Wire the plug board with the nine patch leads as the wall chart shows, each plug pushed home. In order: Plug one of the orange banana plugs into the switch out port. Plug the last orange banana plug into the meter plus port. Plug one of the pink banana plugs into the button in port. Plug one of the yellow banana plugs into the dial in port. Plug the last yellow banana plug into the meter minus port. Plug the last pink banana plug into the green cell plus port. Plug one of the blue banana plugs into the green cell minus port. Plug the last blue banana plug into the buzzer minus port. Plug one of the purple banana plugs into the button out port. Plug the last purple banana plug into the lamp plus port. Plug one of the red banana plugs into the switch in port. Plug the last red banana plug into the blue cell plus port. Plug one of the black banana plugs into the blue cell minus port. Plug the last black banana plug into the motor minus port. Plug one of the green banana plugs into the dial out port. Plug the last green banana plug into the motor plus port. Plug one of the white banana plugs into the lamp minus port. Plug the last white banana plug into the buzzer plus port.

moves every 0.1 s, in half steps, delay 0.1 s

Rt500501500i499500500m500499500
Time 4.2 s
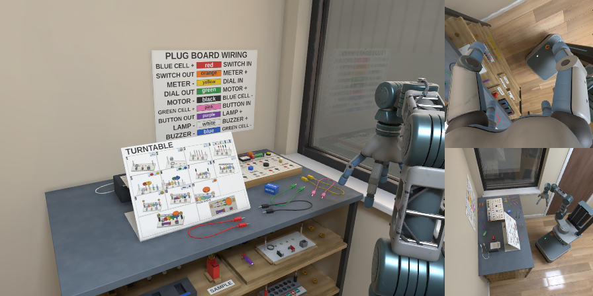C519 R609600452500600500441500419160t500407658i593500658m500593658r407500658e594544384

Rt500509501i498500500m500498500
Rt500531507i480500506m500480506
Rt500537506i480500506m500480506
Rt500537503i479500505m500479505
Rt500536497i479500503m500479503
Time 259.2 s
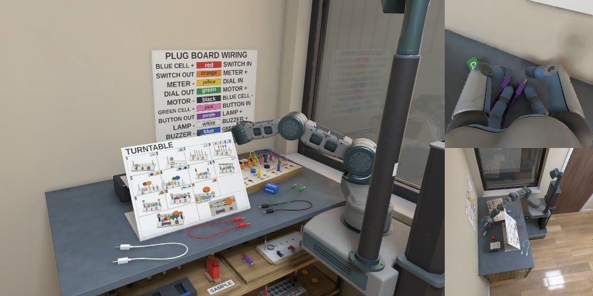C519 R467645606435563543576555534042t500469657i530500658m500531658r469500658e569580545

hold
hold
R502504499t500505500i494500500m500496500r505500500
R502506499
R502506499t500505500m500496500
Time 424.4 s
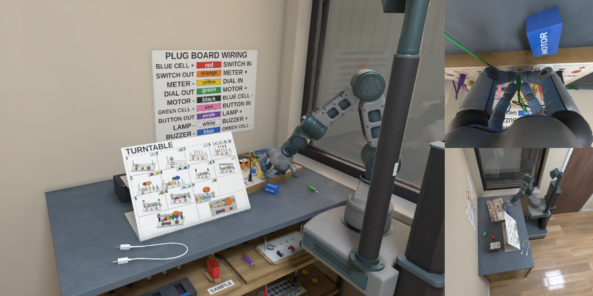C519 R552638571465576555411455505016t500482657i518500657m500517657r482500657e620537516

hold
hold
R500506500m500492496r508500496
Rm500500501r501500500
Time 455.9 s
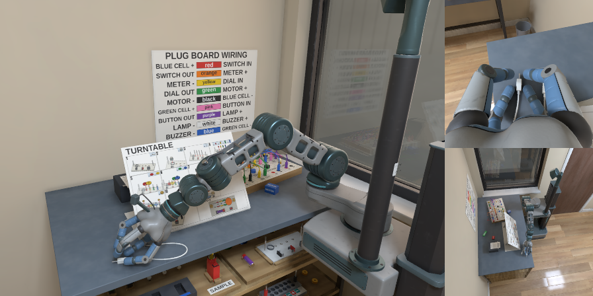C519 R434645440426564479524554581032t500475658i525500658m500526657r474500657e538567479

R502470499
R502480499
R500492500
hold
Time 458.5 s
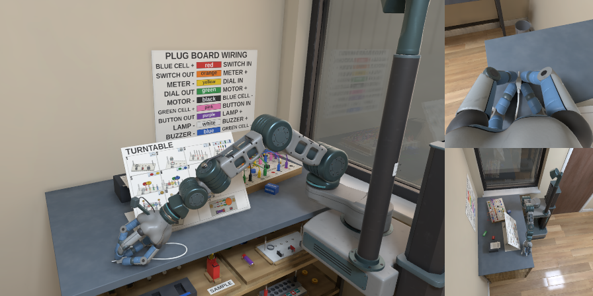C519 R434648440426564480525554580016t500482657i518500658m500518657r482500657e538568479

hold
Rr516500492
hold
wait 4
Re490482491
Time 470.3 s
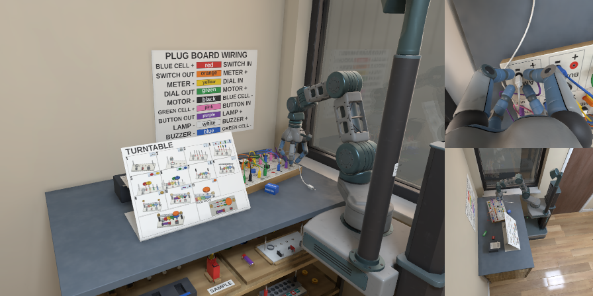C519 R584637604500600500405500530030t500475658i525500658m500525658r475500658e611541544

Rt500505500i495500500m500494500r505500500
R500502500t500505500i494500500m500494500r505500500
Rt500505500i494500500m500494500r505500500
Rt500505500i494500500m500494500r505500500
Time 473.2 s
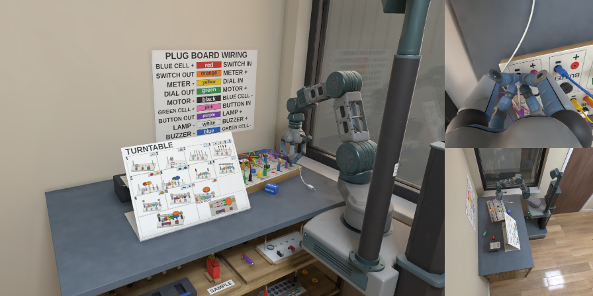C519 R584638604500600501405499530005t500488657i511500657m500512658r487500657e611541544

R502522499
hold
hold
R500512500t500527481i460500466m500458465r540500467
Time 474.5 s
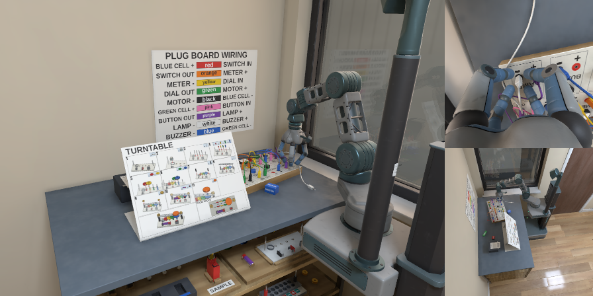C519 R585639603500600500405500530035t500475658i526500658m500529657r474500658e610541544

R500488500i499500500m500501501
R500478500m500499501
R500462500
R500446500m500498500
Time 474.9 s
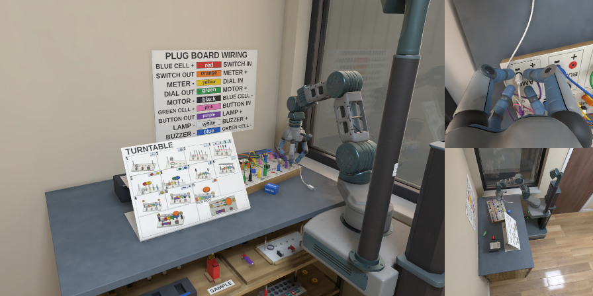C519 R584635603500600500405500530035t500475658i525500658m500529658r475500657e611541543

R500422500m500497500
R500406500m500497499
R500400500
R500406500m500498500
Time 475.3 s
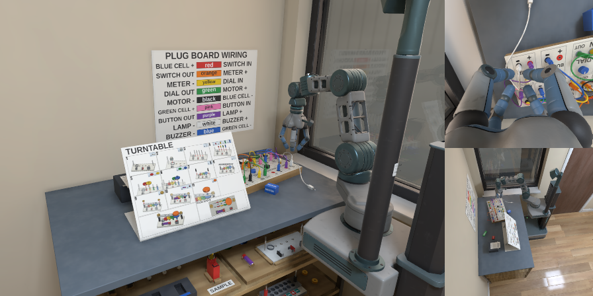C519 R585618603500600500405500530032t500475658i525500658m500526658r475500657e612539539

R500428500m500499500
R500454500
R500478500
hold
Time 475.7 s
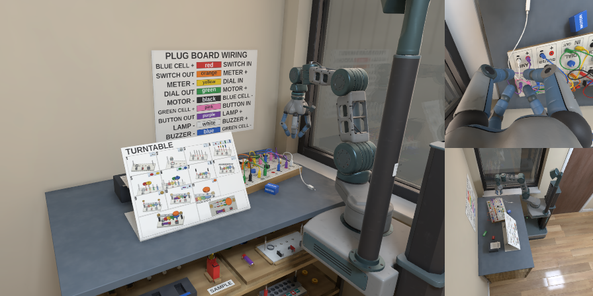C519 R585604603500600500405500530031t500475658i525500658m500525658r475500657e612538537

hold
hold
R507502478490500495500
R514504457480500490500
R515506452476500487500
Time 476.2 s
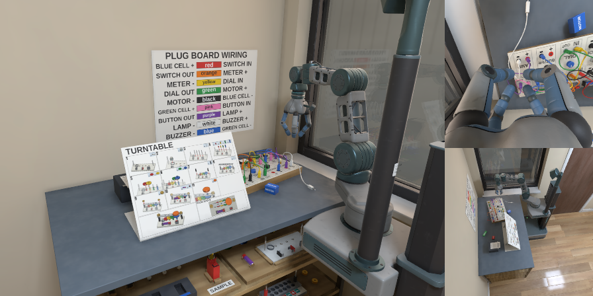C519 R585604602501600497405502530031t500475658i525500658m500525658r475500657e612538537

R512506457479498488500e522514520
R513506459481500490500e533518520
R516506460481500490500
R512504464481500490500
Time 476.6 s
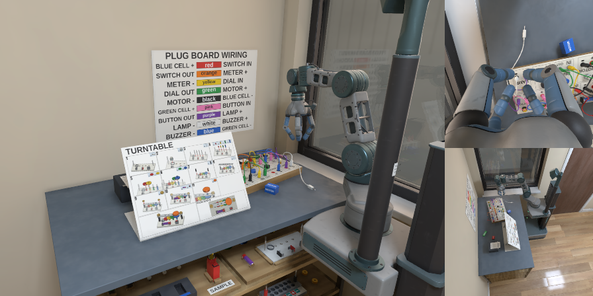C519 R588606592509598482405514529031t500475658i525500658m500525658r475500657e616540539

R513518453474498488500
R524542425461498480500
R527568410451498475500
R522588413450498473500
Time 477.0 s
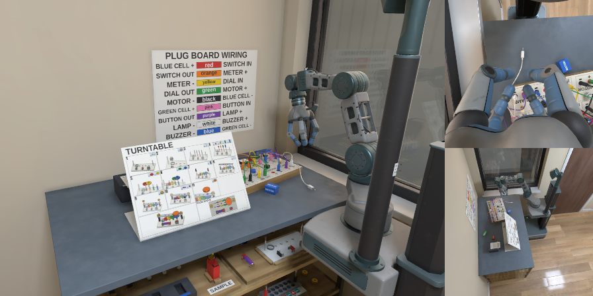C519 R592610580519591464407529524031t500475658i525500658m500525658r475500657e615541541

R516600433456498478500
R510608458468498482500
R505598479481498488500
R503574490
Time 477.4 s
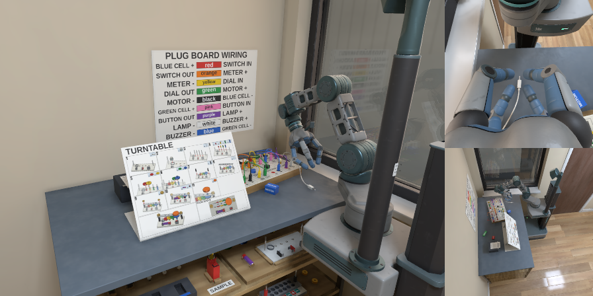C519 R597629565533571438413549510031t500475658i525500658m500525658r475500657e602546550

R502544495
R499518498
R498504501
R501500502500500500500
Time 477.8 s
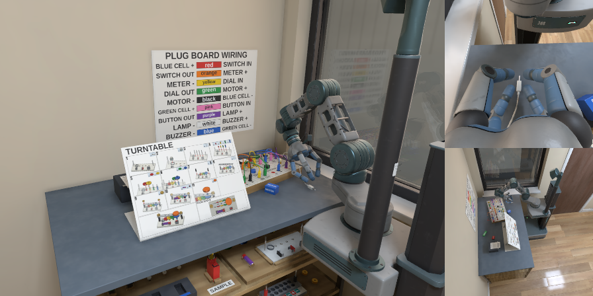C519 R597640563535568436415552508031t500475658i525500658m500525658r475500657e596550555

hold
hold
R499516498499506498500
R501534497497512499500e482514521
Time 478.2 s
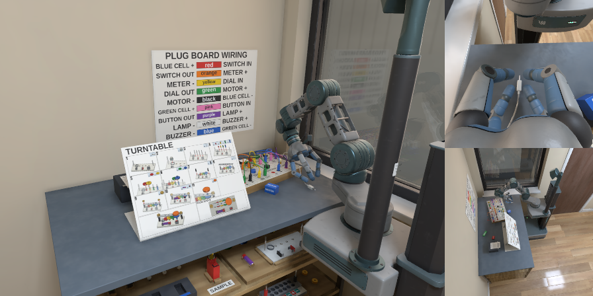C519 R597640564535568436415552508031t500475658i525500658m500525658r475500657e597550555

R502538499
R500530500
R500516500500500500500
hold
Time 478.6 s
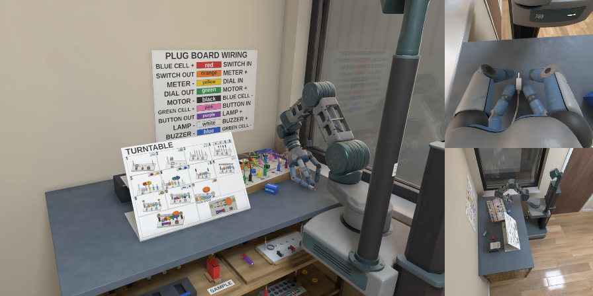C519 R597647563532567433416552512031t500475658i525500658m500525658r475500657e594553559

hold
hold
Rt500507500i493500500m500489498r511500498
Rm500488497r512500497
hold
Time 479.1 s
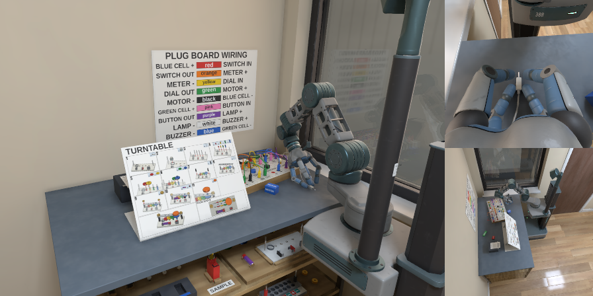C519 R597648563532567433416552512023t500478658i522500658m500520657r480500657e593553559

hold
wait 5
Rm500485493r515500493
Rm500482491r516500492
Rm500483491
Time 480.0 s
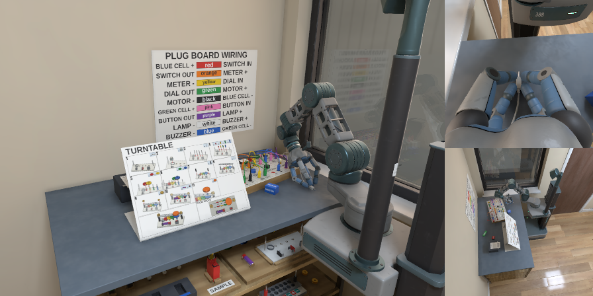C519 R597648563532567433416552512017t500482658i518500657m500518657r482500657e593553559

hold
hold
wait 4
R500476500
R499448503503500501500
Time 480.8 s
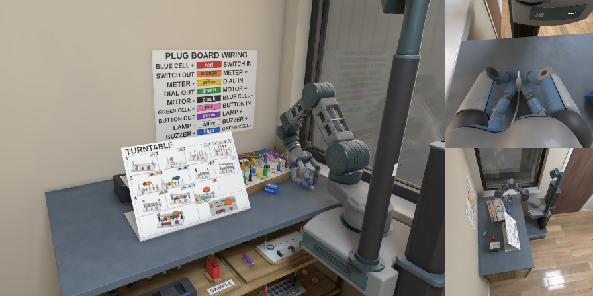C519 R597647563532567433416552512016t500482658i518500657m500517657r482500657e593553559

R498416511512492510500
R499394522523482522500
R503384533536472534500
R504384541546464539500
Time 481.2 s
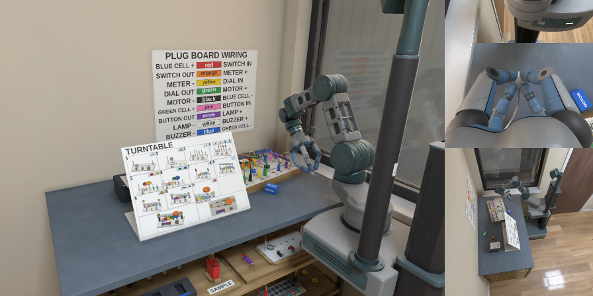C519 R597629567530578445410542510016t500482658i518500657m500517657r482500657e601545549

R499398539549460536500e588472415
R494412530548460532500e562476425
R482434526543464525500e556480431
R465478508536476517500e558490447
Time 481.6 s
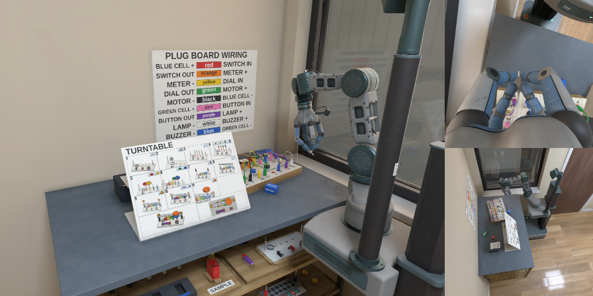C519 R595609576517597483402516493016t500482658i518500657m500517657r482500657e619537530

R449518493528486513500
R433540486524492515500
R424556483531494527500
R425568480537496544500
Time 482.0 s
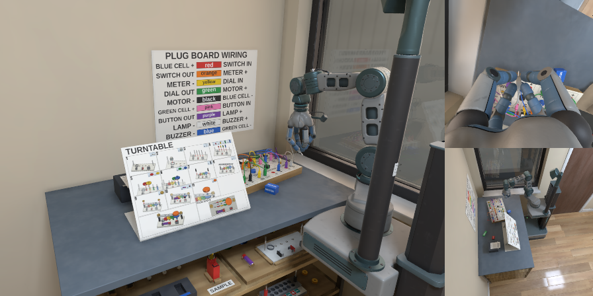C519 R584613575507600506401508485016t500482658i518500657m500517657r482500657e628536522

R446558485539498562500
R466542495538498571500
R473534508533498569500
R468534518528498560500
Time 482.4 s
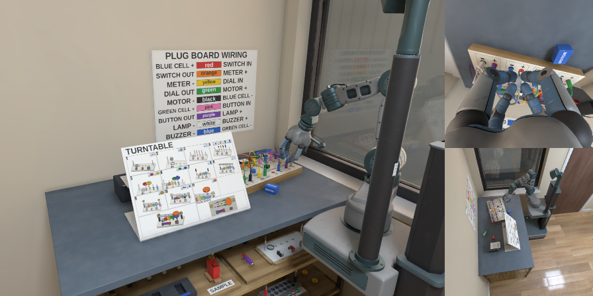C519 R572623575466588533406471480016t500482658i518500657m500517657r482500657e641534511

R463536526518498538500
R468536529
R476540521e467512539
R487540511
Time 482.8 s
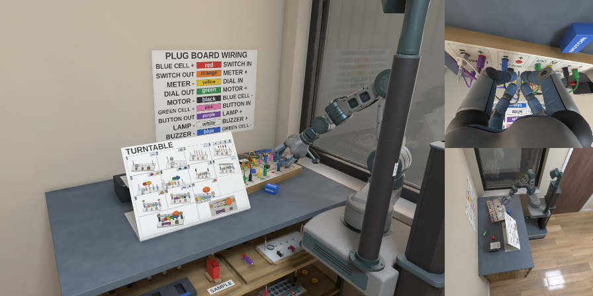C519 R565630580447574541415454475016t500482658i518500657m500517657r482500657e640535514

R499526503
R498512501
hold
hold
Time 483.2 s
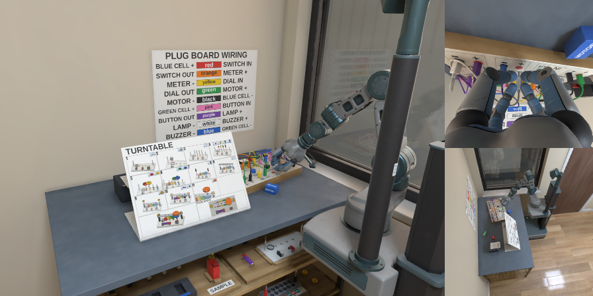C519 R563635581447574541415454475016t500482658i518500657m500517657r482500657e636537518

R500502500
R501504502
R500506500
R500508500
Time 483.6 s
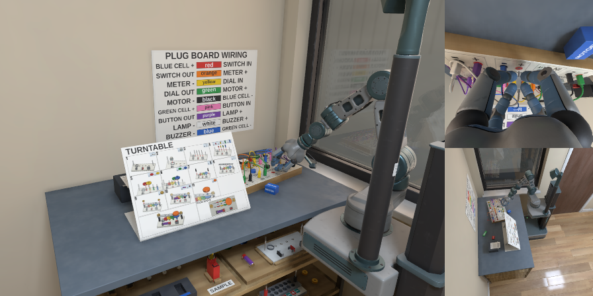C519 R564635581447574541415454475016t500482658i518500657m500517657r482500657e636537518

R500508500
R500508500
R500508500
R500508500
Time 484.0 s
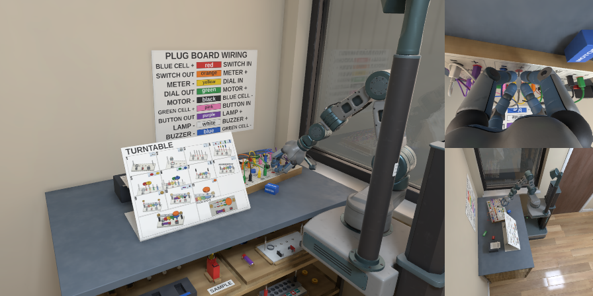C519 R564637581447574541415454475016t500482658i518500657m500517656r482500657e635537519

hold
hold
R500500500
R500494500
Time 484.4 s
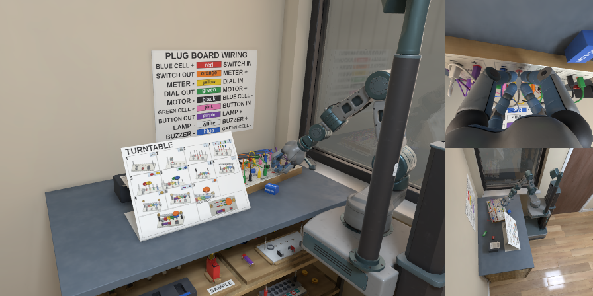C519 R564637581447574542415453475016t500482658i518500657m500517656r482500657e635537519

R498488501
R498486501
R500492500
hold
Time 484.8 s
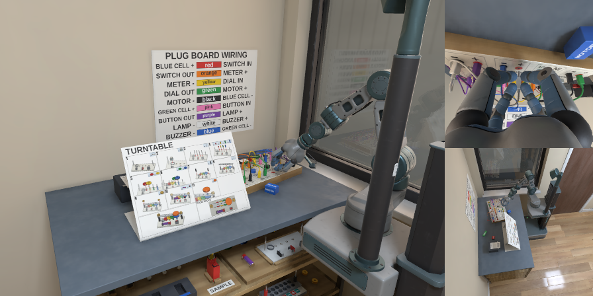C519 R563635581447574541415454475016t500482658i518500657m500517656r482500657e636537518

hold
R501502502494500496500
R501502502491500493500
R501504502494500494500
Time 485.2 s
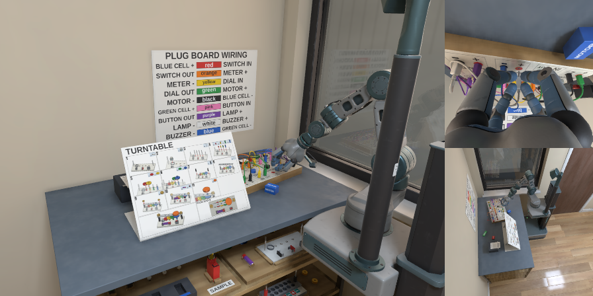C519 R564635581449576539414455476016t500482658i518500657m500517656r482500657e636537518

R500506500
R500508500
R500508500
R500508500
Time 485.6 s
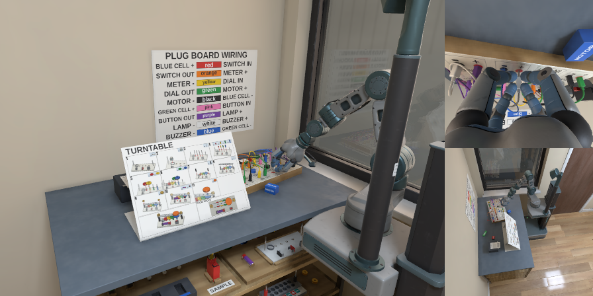C519 R564636581450578538413456477016t500482658i518500657m500517656r482500657e635537519

R500506500
R500504500
hold
hold
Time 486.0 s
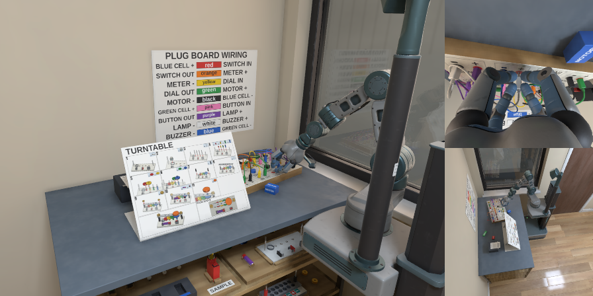C519 R564637581450578538413456477016t500482658i518500657m500517656r482500657e634537520

R500506500
R500512500
R500512500
R500510500
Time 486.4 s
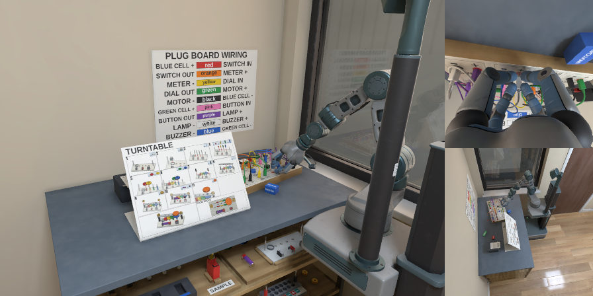C519 R564638581450578538413456477016t500482658i518500657m500517656r482500657e634537520

R500506500
hold
hold
R501506502499490498500
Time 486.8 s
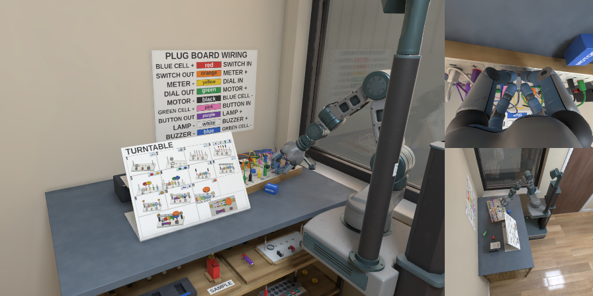C519 R564639581450578538413456477016t500482658i518500657m500517656r482500657e633537520

R501506504499484498500
R500506500499504498500
R496506495498526501500
R496506495500516500500
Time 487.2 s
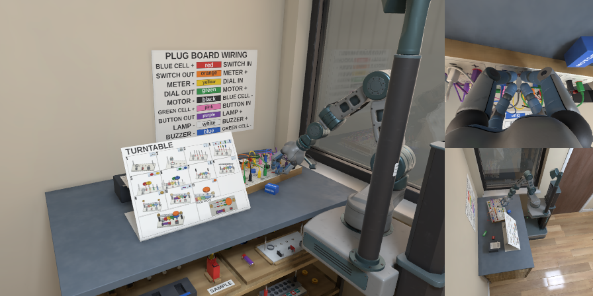C519 R564639581450578538413456476016t500482658i518500657m500517656r482500657e633538521

R501504502499496498500
R503504503499490498500
hold
hold
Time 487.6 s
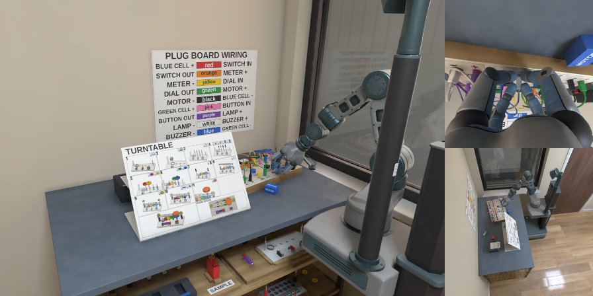C519 R564639581450578538413456477016t500482658i518500657m500517656r482500657e633537520

Rt500494500i506500500m500508501r494500501
Rt500493500i507500500m500510502r492500501
R499504503495502498500m500510502r492500501
R497500503492504496500m500506501r493500500
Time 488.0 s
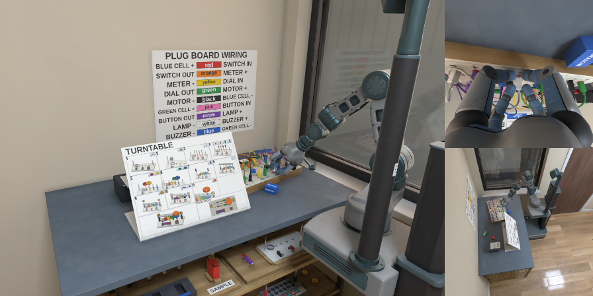C519 R564639581451578538413456477026t500479657i521500657m500523657r477500657e633537521

R495496504484510491500t500496501i505500501m500501500
R494492506475516484500t500496501m500498499
R489488510463524475500t500496501i502500501r497500501
R486486514457530469500t500499500
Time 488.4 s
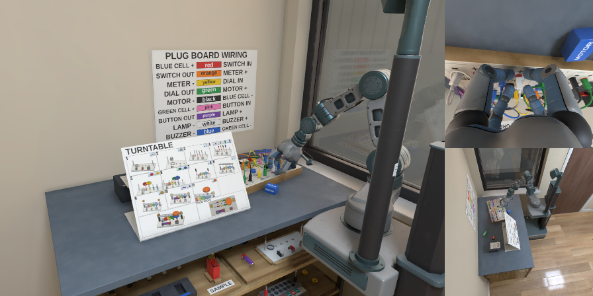C519 R563638581461587530408462490032t500475658i525500657m500526658r474500657e631537522

R484488514457534464500t500501500i499500500m500499500
R484490514461536463500
R487494511466532465500
R491498510475524473500r498500502
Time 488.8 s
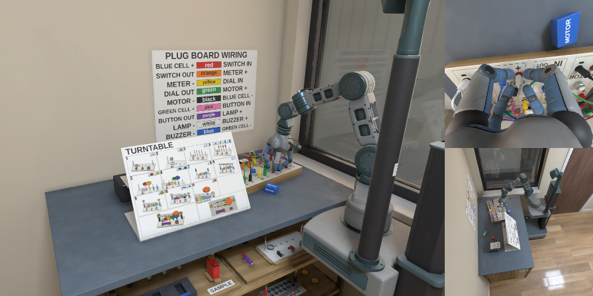C519 R561636583489599508403488522031t500475658i525500658m500525657r474500657e617540532

R494500506488514483500
Rr499500502
Rr499500501
hold
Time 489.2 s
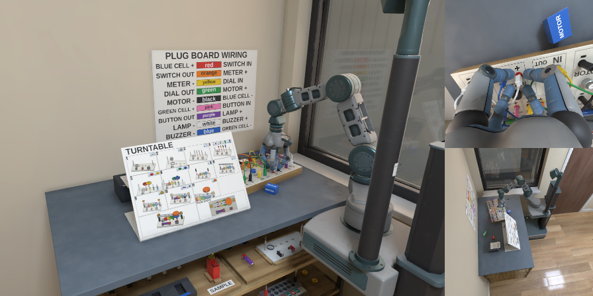C519 R560636584500600500405500531030t500475658i525500658m500525657r474500658e608543538

Rt500505500i495500500m500495500r506500500
Rr507500499
Rt500505500i495500500m500495500r507500499
Rt500505500i494500500m500495500r507500499
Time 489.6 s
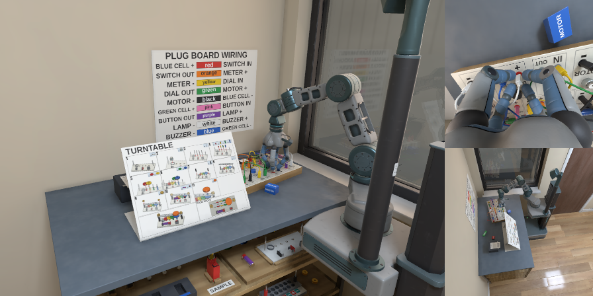C519 R560636584500600501405500531022t500479658i521500658m500521657r480500658e608543538

Rt500505500i495500500m500495500
Rt500505500i494500500m500495500r505500500
Rt500506500i494500500m500495500r505500500
Rt500506500i494500500m500499500r500500499
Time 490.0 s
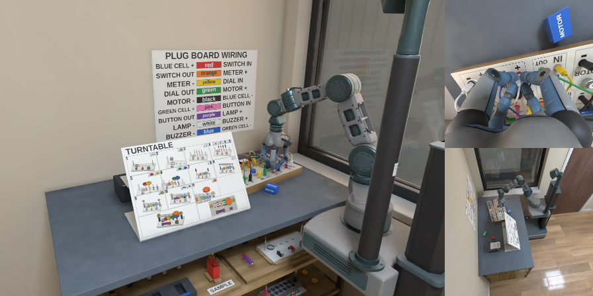C519 R560636584500600501405500530012t500485658i516500658m500516658r485500658e608543538

Rt500502499i497500499m500497499r503500499
R500502500t500514492i478500488m500478488r522500488
Rt500524484i464500474m500463475r537500475
Ri464500474m500464475r536500475
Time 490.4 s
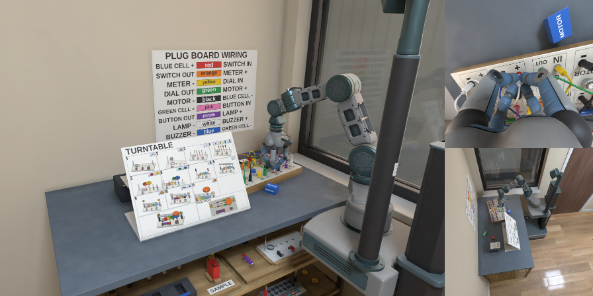C519 R560636584500600500405500530007t500488657i513500658m500514658r487500657e608543538

hold
Rt500523485i465500473m500465474r535500474
Ri464500472m500464473r536500473
Rt500524484m500463473r537500473
Ri463500471m500462472r538500472
Rt500525483i462500470m500462471r538500471
R500502500i461500469m500461470r539500469
Rt500526482i461500468m500460469r540500468
Rt500527481i460500467m500460468
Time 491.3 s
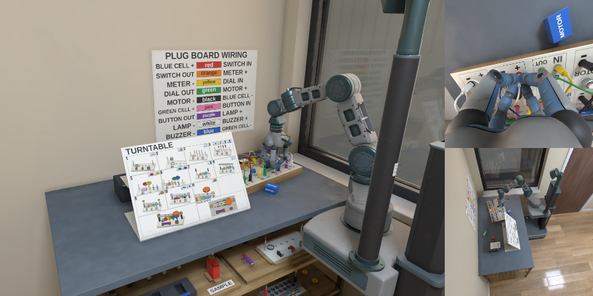C519 R560636584500600501405500530005t500489657i512500658m500514657r488500657e608543538

Rt500529478i457500462m500457463r543500462
Rt500530477i456500460m500455461r545500460
hold
Rt500530478
hold
R502504499
R502508499
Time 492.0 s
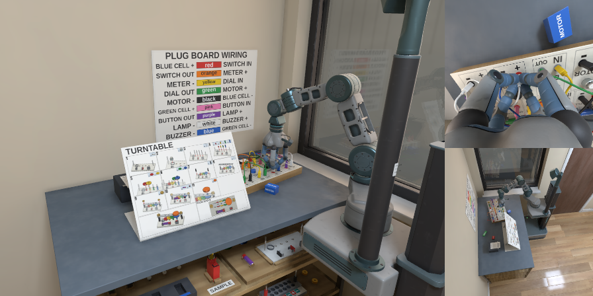C519 R560636584500600501405500530005t500490656i512500657m500513657r488500657e608543538

R502512499
R502516499
R502518499
R502522499
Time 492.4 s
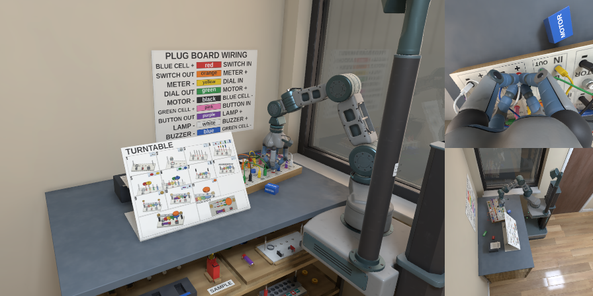C519 R560637584500600501405499530005t500490656i512500657m500513657r488500657e608543538

R502522499
R502520499
R503522501497500499500
hold
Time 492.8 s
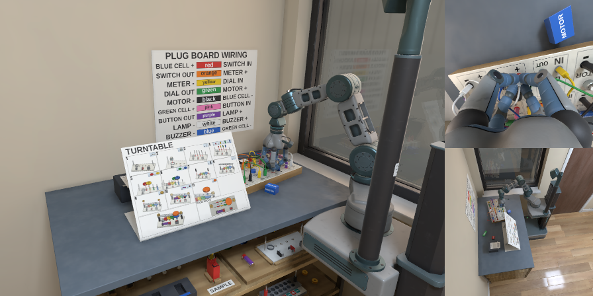C519 R560638584499600501405499530005t500490656i512500657m500513657r488500657e608543538

hold
R501516502t500529478i457500461m500456462r544500462
R501512502t500520486i467500474m500466474r533500474
R501510502t500501496i491500492m500490492r509500492
R503506501t500488501i510500500m500509500r490500500
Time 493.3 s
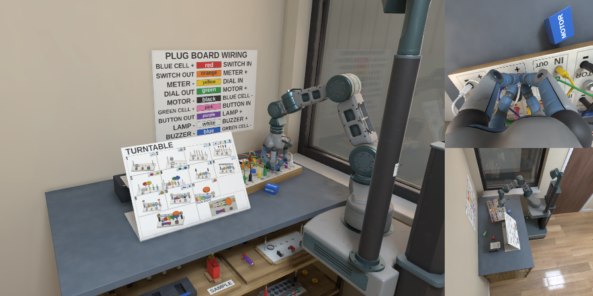C519 R560638584499600501405499530005t500489656i512500657m500513657r488500657e608543538

R502502499t500486502i513500501m500512501r487500501
R502498499t500486503i514500501m500513502r486500502
Rt500494501i508500501m500508501r487500502
R499496503t500499500i502500500m500502500r490500501
